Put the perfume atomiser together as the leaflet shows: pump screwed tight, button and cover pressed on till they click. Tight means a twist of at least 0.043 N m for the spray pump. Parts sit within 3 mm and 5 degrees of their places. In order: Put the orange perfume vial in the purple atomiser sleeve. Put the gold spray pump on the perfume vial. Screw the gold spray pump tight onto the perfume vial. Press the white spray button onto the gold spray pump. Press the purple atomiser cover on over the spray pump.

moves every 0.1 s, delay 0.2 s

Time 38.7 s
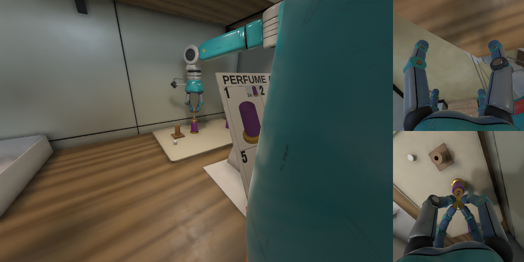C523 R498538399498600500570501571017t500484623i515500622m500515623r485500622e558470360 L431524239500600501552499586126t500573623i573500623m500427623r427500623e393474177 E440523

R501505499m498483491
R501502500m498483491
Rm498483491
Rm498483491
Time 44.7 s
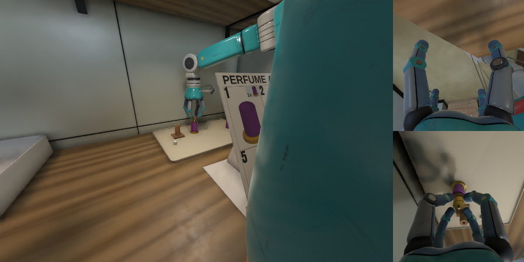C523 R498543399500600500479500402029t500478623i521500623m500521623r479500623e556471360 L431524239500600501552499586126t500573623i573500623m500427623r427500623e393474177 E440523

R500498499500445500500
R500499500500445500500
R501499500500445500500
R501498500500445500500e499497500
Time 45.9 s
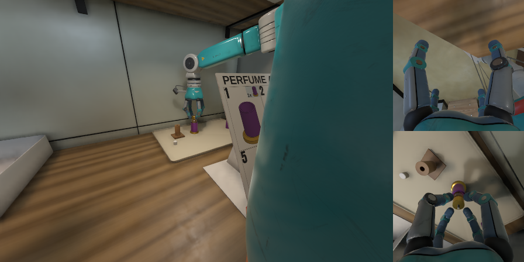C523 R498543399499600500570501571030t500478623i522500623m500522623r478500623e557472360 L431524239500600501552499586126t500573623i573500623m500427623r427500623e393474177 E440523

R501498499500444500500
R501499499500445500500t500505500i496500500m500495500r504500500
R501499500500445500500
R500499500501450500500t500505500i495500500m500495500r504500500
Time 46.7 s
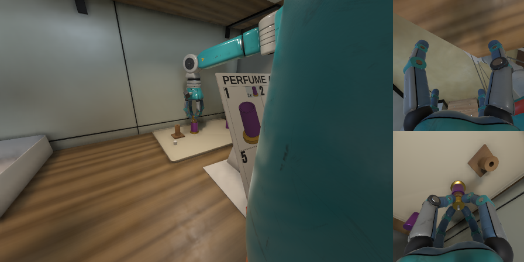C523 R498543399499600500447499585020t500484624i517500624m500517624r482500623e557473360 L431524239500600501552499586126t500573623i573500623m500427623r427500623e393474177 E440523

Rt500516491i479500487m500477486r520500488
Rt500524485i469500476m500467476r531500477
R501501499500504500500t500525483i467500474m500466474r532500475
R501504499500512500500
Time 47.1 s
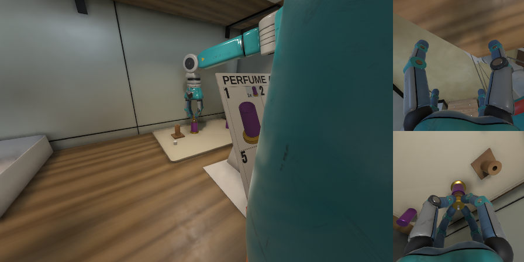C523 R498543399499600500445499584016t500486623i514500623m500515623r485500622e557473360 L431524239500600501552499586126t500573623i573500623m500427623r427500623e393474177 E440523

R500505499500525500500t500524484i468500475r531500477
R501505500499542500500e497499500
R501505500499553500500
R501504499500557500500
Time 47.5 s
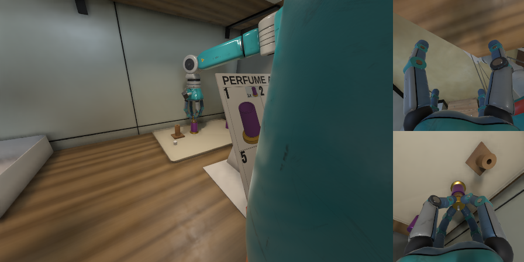C523 R497544399499600500478499598016t500486623i515500623m500515623r485500622e557473361 L431524239500600501552499586126t500573623i573500623m500427623r427500623e393474177 E440523

R502504499500558500500
R502504500499557500500
R502505500499557500500
R501505499499558500500
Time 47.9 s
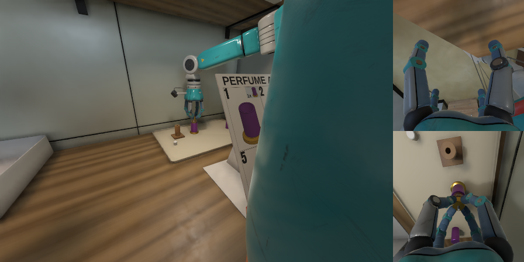C523 R497544399499600500558501582016t500486623i514500623m500515623r485500622e557473361 L431524239500600501552499586126t500573623i573500623m500427623r427500623e393474177 E440523

R502504499500557500500
R502504499500557500500
R502504499499558500500
R502504499499557500500
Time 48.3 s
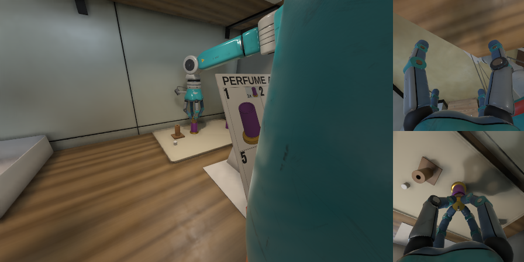C523 R497544399498600501600502500016t500486623i514500622m500515622r485500622e557473360 L431524239500600501552499586126t500573623i573500623m500427623r427500623e393474177 E440523

R502504499499557499500e497498500
R501504499499557499500
R501503500500557500500
R502503499500557500500
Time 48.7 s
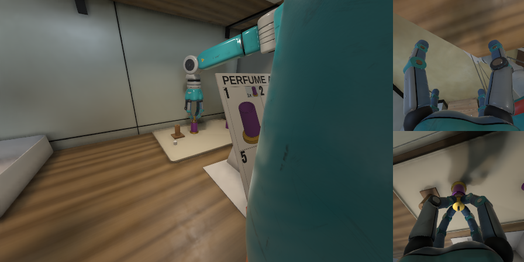C523 R497543399499600500574501433016t500486622i514500622m500515622r485500622e556471360 L431524239500600501552499586126t500573623i573500623m500427623r427500623e393474177 E440523

R502504499499557500500
R501504499499557500500
R501504499499558500500
R501503499499557500500
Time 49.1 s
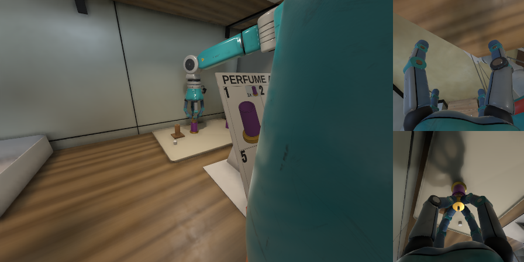C523 R498544399498600501498501400016t500486622i514500622m500515622r485500622e557471360 L431524239500600501552499586126t500573623i573500623m500427623r427500623e393474177 E440523

R501503499499556499500
R501503499499557499500
R501504499499558500500
R501504499500558500500e498497500
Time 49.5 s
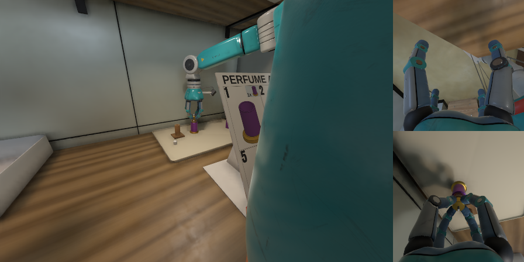C523 R497544399499600500418499443016t500486623i514500622m500515622r485500622e556471360 L431524239500600501552499586126t500573623i573500623m500427623r427500623e393474177 E440523

R501503499500552500500
R501503499499542500500
R501503499499529500500
hold
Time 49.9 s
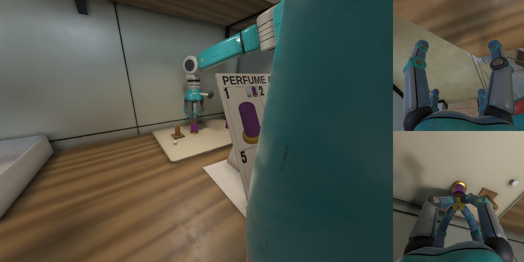C523 R498544399499600500400499509016t500486622i514500622m500515622r485500622e556470360 L431524239500600501552499586126t500573623i573500623m500427623r427500623e393474177 E440523

R501503499
R501503499500501500500
hold
Ri468500474m500467476r530500478
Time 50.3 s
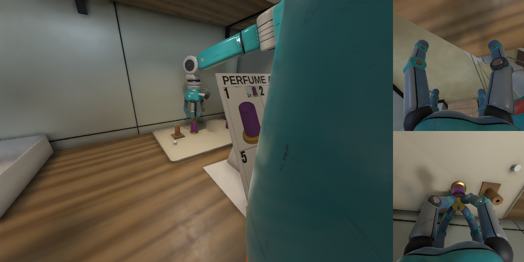C523 R498544399499600501401498516016t500486622i514500622m500515622r485500622e556470360 L431524239500600501552499586126t500573623i573500623m500427623r427500623e393474177 E440523

R501501499t500513493i482500489m500482490r517500491
R501498499t500499500i499500500m500499500r501500500
R501496500499492499500t500499500i501500500m500501500r499500500
R501497500499479499500t500498500i502500500m500502500r498500500
R500498499500465500500t500497499i503500499m500503499r497500499
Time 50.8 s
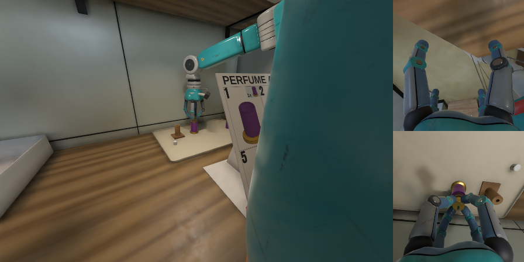C523 R498543399499600501401499515019t500484623i516500623m500516623r484500623e556470360 L431524239500600501552499586126t500573623i573500623m500427623r427500623e393474177 E440523

R500499499500454501500t500495500i505500500m500504500r496500500
R501499500500447500500m500504500r495500500
R501499500500444500500r497500501
R500498499501444500500
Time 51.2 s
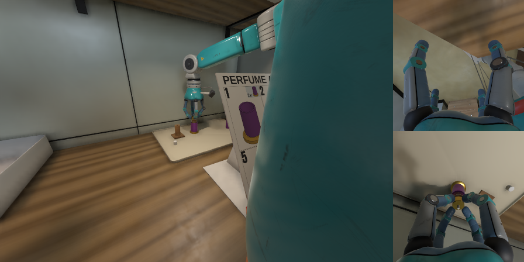C523 R498543399499600500413499450028t500479623i520500623m500521623r479500622e556470360 L431524239500600501552499586126t500573623i573500623m500427623r427500623e393474177 E440523

R501498499501444500500t500499500
R501499499500444500500
R501499500500445500500
R500499500500444500500
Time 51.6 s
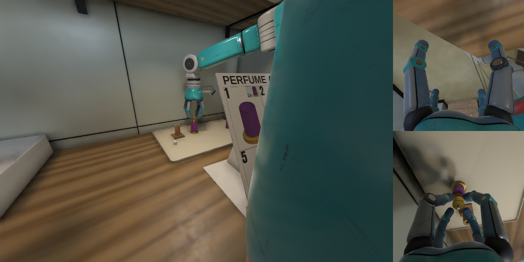C523 R498543399499600501469500405030t500478623i522500623m500522623r478500623e557471360 L431524239500600501552499586126t500573623i573500623m500427623r427500623e393474177 E440523

R501499499500445500500
R501499499500445500500e499498500
R501498500501445500500
R500498500501444500500
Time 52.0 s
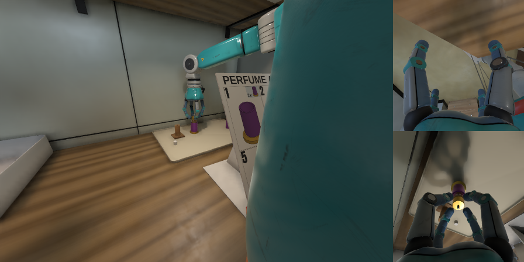C523 R498543399499600500549500413031t500478623i522500623m500522623r478500623e557471360 L431524239500600501552499586126t500573623i573500623m500427623r427500623e393474177 E440523

R501499499500444500500
R501499499500444500500
R501499500500445500500
R500499500500445500500
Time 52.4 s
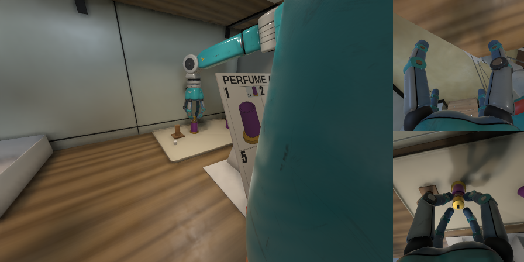C523 R498543399499600500599501487031t500478623i522500623m500522623r478500623e557471360 L431524239500600501552499586126t500573623i573500623m500427623r427500623e393474177 E440523

R500499500500445500500
R501498500500445500500
R501498500501444500500
R501499499501444500500
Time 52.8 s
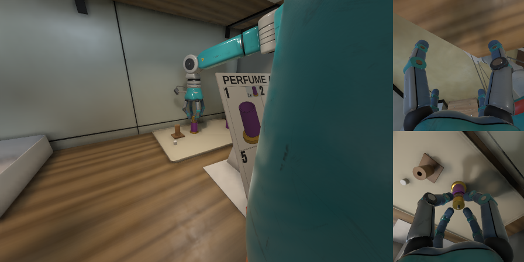C523 R498543399499600500583501556031t500478623i522500623m500522623r478500623e557472360 L431524239500600501552499586126t500573623i573500623m500427623r427500623e393474177 E440523

R501499499500444500500
R500498500500445500500t500505500i495500500m500495500r505500500
R500498500500445500500e498497500
R501499499500450500500t500505500i495500500r505500500
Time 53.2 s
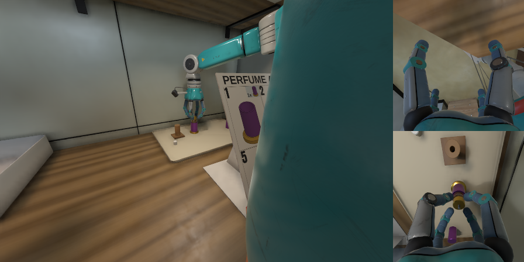C523 R498543399499600500514500599030t500478623i522500623m500522623r478500623e557473360 L431524239500600501552499586126t500573623i573500623m500427623r427500623e393474177 E440523

R501498500500458500500t500505500i495500500m500495500r505500500
R501499500500472500500t500505500i495500500m500495500r505500500
R500499500500487500500t500504498i493500497m500494497r506500497
Rt500513492i480500488m500480488r520500488
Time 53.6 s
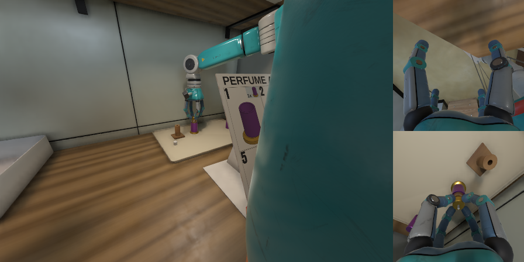C523 R498543399499600500449499586020t500484624i517500624m500517624r483500624e557473360 L431524239500600501552499586126t500573623i573500623m500427623r427500623e393474177 E440523

Rt500521486i469500478m500470478r530500478
Rt500523484i467500474m500468475r533500475
R501500499500502500500i468500475m500468476
R501503499500508500500m500469477r532500476
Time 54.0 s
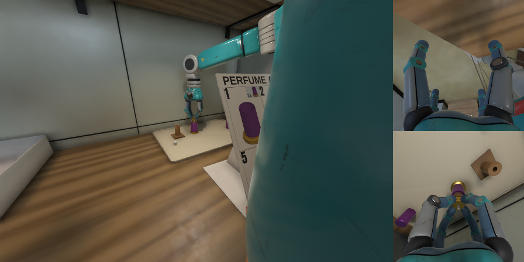C523 R498543399499600500443499582016t500485622i515500623m500515622r485500622e557473360 L431524239500600501552499586126t500573623i573500623m500427623r427500623e393474177 E440523

R501505500500518500500
R501505500500536500500i469500476
R501505499500550500500
R501505499499555500500
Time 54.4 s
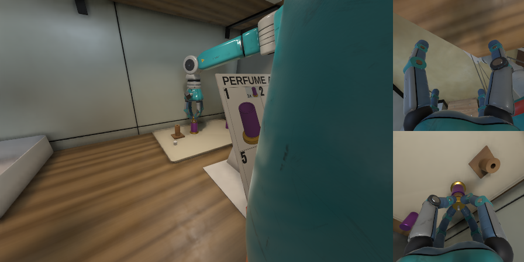C523 R497544399498600500461499592016t500486622i514500622m500515622r485500622e557473361 L431524239500600501552499586126t500573623i573500623m500427623r427500623e393474177 E440523

R502504500499557500500
R502504500499557499500
R501504499499557499500
R501504499500557500500
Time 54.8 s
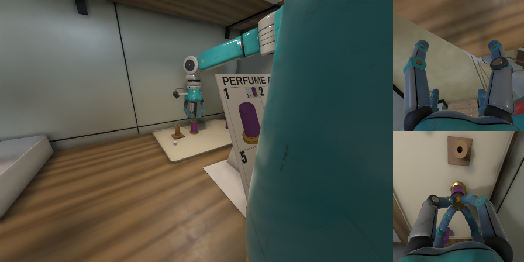C523 R498544399498600500541500591016t500486622i514500622m500515622r485500622e557473361 L431524239500600501552499586126t500573623i573500623m500427623r427500623e393474177 E440523

R501504499500558500500
R502504499499557500500
R501504499499557500500
R501504499499558500500e498498500
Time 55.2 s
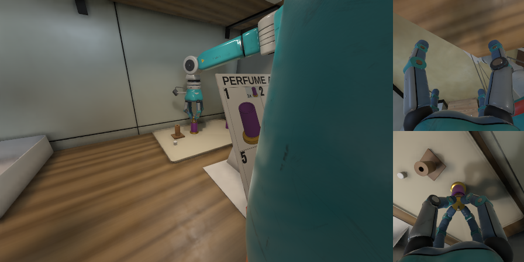C523 R497544399498600501595501531016t500486622i514500622m500515622r485500622e557473361 L431524239500600501552499586126t500573623i573500623m500427623r427500623e393474177 E440523

R501504499499558500500
R501504499500557500500
R501504499500557500500
R501504499499556500500
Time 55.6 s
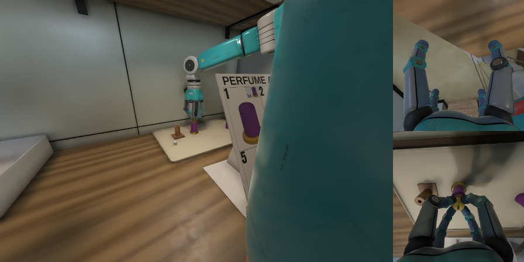C523 R497544399498600501586502448016t500486622i514500622m500515622r485500622e557472360 L431524239500600501552499586126t500573623i573500623m500427623r427500623e393474177 E440523

R501504499499557500500
R501504499499558500500
R501504499499557500500
R501504499499557500500
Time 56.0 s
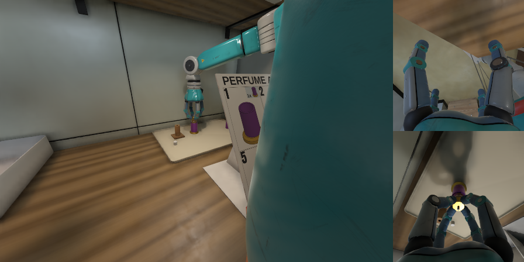C523 R497544399498600501518501402016t500486622i514500622m500515622r485500622e557472360 L431524239500600501552499586126t500573623i573500623m500427623r427500623e393474177 E440523

R501504499499557500500
R501504499499557500500e498499500
R501504499499557500500e496498501
R500504499499558500500
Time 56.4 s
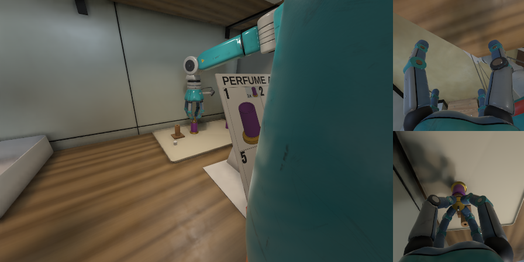C523 R498544399499600501439500420016t500486622i514500622m500515622r485500622e556471360 L431524239500600501552499586126t500573623i573500623m500427623r427500623e393474177 E440523

R500504499499555500500
R501504499499546500500
R501504499500535500500
R501504500500519500500
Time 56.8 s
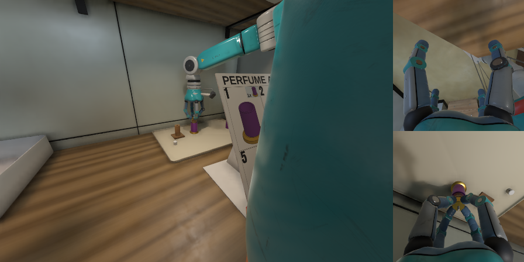C523 R498544399499600500401499490016t500486622i514500622m500515622r485500622e556470361 L431524239500600501552499586126t500573623i573500623m500427623r427500623e393474177 E440523

hold
hold
Rt500521487i470500479m500470478r531500478
R500500499t500511495i484500492m500484492r516500492
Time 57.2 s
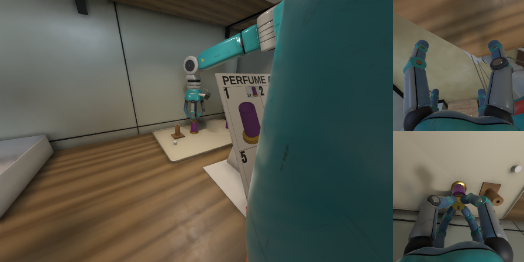C523 R498544399499600501401498514016t500486622i514500622m500515622r485500622e556470361 L431524239500600501552499586126t500573623i573500623m500427623r427500623e393474177 E440523

R500497499499498499500t500499500i499500500m500499500r501500500
R501497500500487499500t500499500i501500500m500501500r499500500
R500498500500473500500t500498499i502500499m500502499r498500499
R501498499500459501500t500497499i503500499m500503499r497500499
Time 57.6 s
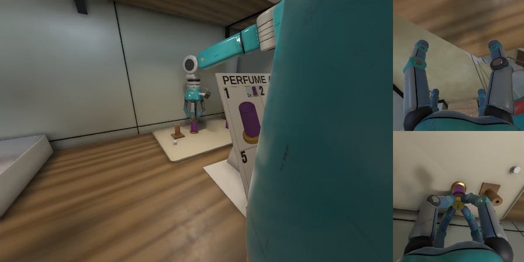C523 R498544399500600500400500506020t500483623i516500623m500517623r483500623e556470360 L431524239500600501552499586126t500573623i573500623m500427623r427500623e393474177 E440523

R501499499500450500500
R501499500501446500500
R500499500500445500500i502500500r498500500
R500498499500445500500t500499501i502500501m500502501r498500501
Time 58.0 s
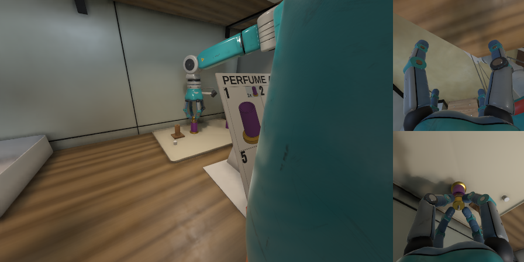C523 R498544399499600500420500440025t500481622i519500622m500519622r481500622e556471360 L431524239500600501552499586126t500573623i573500623m500427623r427500623e393474177 E440523

R500499499500444500500t500498501i503500501
R501499499500445500500t500498501m500502501
R501499500500444500500
R501498500501444500500r499500500e500498500
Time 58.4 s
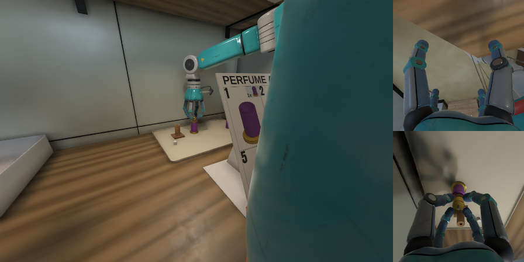C523 R498544399499600500489500401028t500479623i521500623m500521623r479500623e557472360 L431524239500600501552499586126t500573623i573500623m500427623r427500623e393474177 E440523

R501498500501445500500
R501498499500445500500
R500499499500445500500t500499500
R500499500500445500500
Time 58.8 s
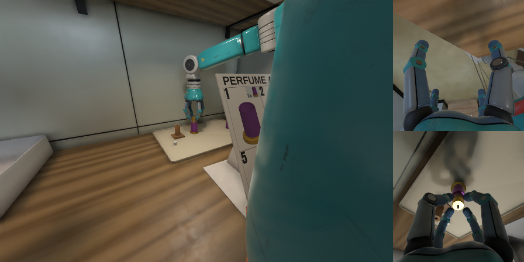C523 R498544399499600500566501425029t500479623i522500623m500522623r478500623e557472360 L431524239500600501552499586126t500573623i573500623m500427623r427500623e393474177 E440523

R501499500500444500500
R501499499500445500500
R501499499501445500500
R500498500501445500500
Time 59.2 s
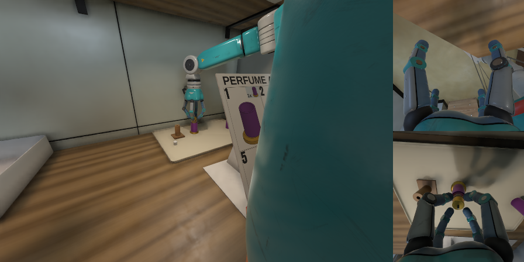C523 R498544399499600500600501498030t500478623i522500623m500522623r478500623e557472360 L431524239500600501552499586126t500573623i573500623m500427623r427500623e393474177 E440523

R501498500500445500500
R501499500500444500500
R501499500500444500500e498497500
R500499499500445500500
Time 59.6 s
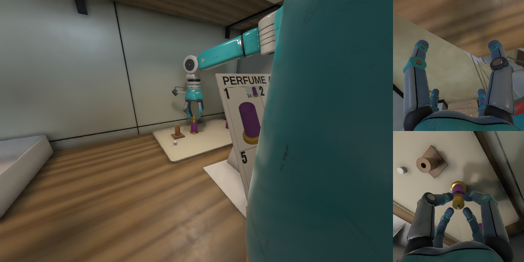C523 R498544399499600500570501572030t500478623i522500623m500522623r478500623e557473360 L431524239500600501552499586126t500573623i573500623m500427623r427500623e393474177 E440523

R500498499500445500500t500503500i497500500m500496500r504500500
R501499499500444500500t500504500i496500500
R501499500500446500500t500504500i496500500m500495500r505500500
R500498500500453500500t500504500i495500500m500495500r505500500
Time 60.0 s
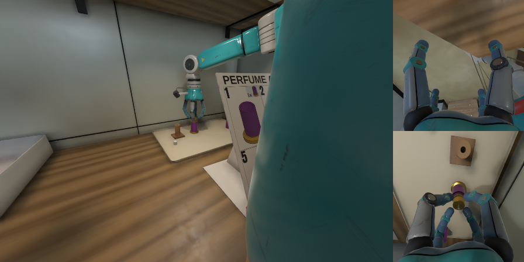C523 R498544399499600500495500600026t500480623i520500623m500519623r480500623e557472360 L431524239500600501552499586126t500573623i573500623m500427623r427500623e393474177 E440523

R500498500500464500500t500504500i496500500m500495500r505500500
R501499500500479500500t500504500i495500500m500495500r505500500
Rt500504498i493500497m500492496r507500497
Rt500514492i479500488m500479487r521500488
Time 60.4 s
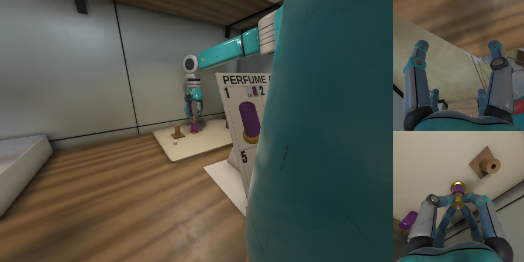C523 R498543399499600500444500583020t500483623i517500624m500516624r483500624e557473360 L431524239500600501552499586126t500573623i573500623m500427623r427500623e393474177 E440523

Rt500522486i469500477m500468476r531500477
Rt500523484i467500474m500468474r533500474
Ri468500476m500469476r532500476
R501501499501504500500r531500476
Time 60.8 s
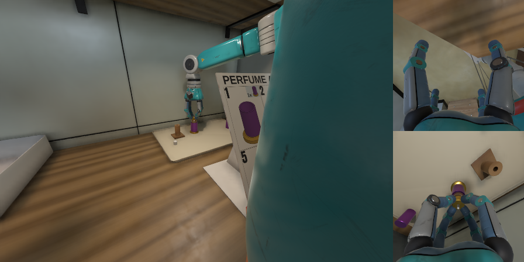C523 R498544399499600500444500583016t500485622i515500622m500514622r486500622e557473360 L431524239500600501552499586126t500573623i573500623m500427623r427500623e393474177 E440523

R501505499500512500500
R501506499500525500500
R501506500500542500500
R501506500499553500500
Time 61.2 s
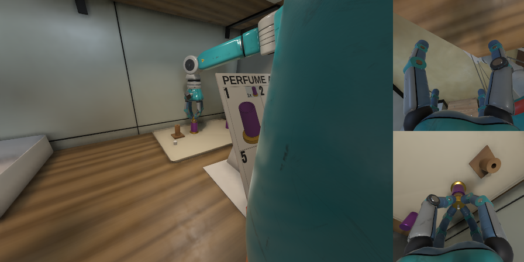C523 R497544399499600501461499592016t500485622i515500622m500514622r486500622e557473361 L431524239500600501552499586126t500573623i573500623m500427623r427500623e393474177 E440523

R501506499499557500500
R501506499499557500500
R501506499499557500500
R501506500499557500500
